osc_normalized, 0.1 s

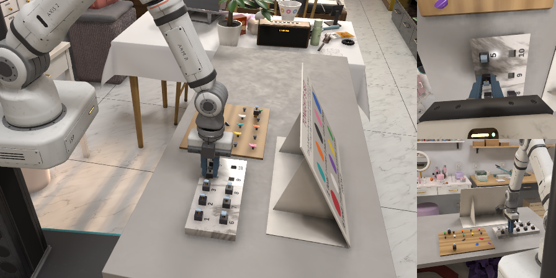R 550 -60 42, 0 0 -100, 100 -8 0, 18. Base. Camera 606 -848 699, -6 82 -57, 100 9 1

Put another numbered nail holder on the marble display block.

[0.000, 0.000, 0.000, 0.000, 0.000, 0.000, 0.44, 0.000, 0.000, 0.000]
